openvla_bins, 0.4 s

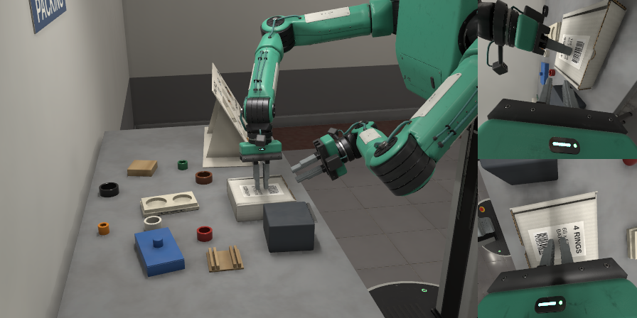R 64 72 1478, 4 97 22, -99 8 -15, 13. L 159 39 1418, -89 45 3, 43 81 41, 22. Base. Camera 1494, -2 -93 -38

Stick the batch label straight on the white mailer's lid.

131 124 127 128 128 128 30 145 128 59 133 142 95 201 128 128 128
